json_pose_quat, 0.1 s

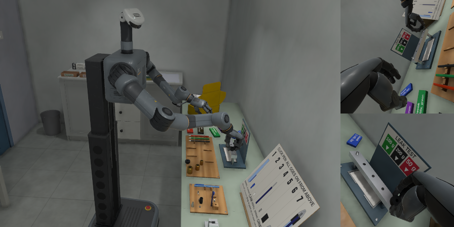R 666 -75 115, 0 -1 -100, 91 42 -1, 20, tips 16 27 123, 25 65 125, 6 63 124, -13 41 58. L 503 261 149, 51 15 -85, -78 49 -39, 43, tips 17 -17 124, 26 -77 125, 6 -76 124, -13 -40 66. Base. Camera 488 -1420 897, -12 90 -41, 99 15 4
{"right": {"position": [0.666, -0.075, 0.115], "rotation": [0.000, -0.537, -0.844, 0.004], "gripper": 0.020, "thumb": [0.016, 0.027, 0.123], "index": [0.025, 0.065, 0.125], "middle": [0.006, 0.063, 0.124], "ring": [-0.013, 0.041, 0.058]}, "left": {"position": [0.503, 0.261, 0.149], "rotation": [0.266, -0.501, 0.821, -0.073], "gripper": 0.043, "thumb": [0.017, -0.017, 0.124], "index": [0.026, -0.077, 0.125], "middle": [0.006, -0.076, 0.124], "ring": [-0.013, -0.040, 0.066]}, "base": [0.000, 0.000, 0.000]}

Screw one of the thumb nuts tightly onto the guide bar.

{"right": {"position": [0.678, -0.073, 0.112], "rotation": [-0.001, -0.533, -0.846, 0.003], "gripper": 0.005, "thumb": [0.019, 0.043, 0.119], "index": [0.024, 0.056, 0.123], "middle": [0.006, 0.057, 0.122], "ring": [-0.013, 0.041, 0.057]}, "left": {"position": [0.502, 0.260, 0.149], "gripper": 0.046, "thumb": [0.017, -0.015, 0.123], "index": [0.026, -0.078, 0.124], "middle": [0.006, -0.078, 0.124]}}
